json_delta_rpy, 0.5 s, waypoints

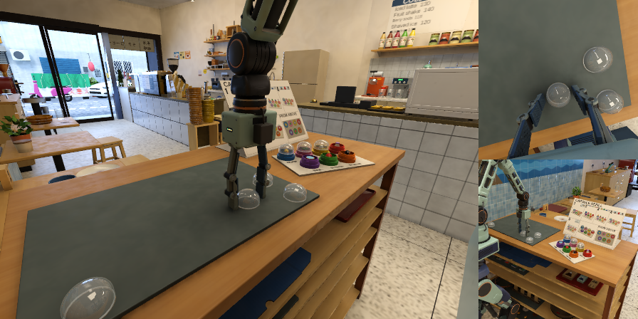R 438 2 31, 0 0 -100, -8 -100 0, 66. Base. Camera 135 304 272, 69 -63 -35, -67 -74 1

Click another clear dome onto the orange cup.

{"arm": {"position": {"x": 0.0, "y": 0.0, "z": -0.1}, "grip": 0.35}, "base": {"forward": -0.1, "left": 0.0, "turn_left": 0.0}}
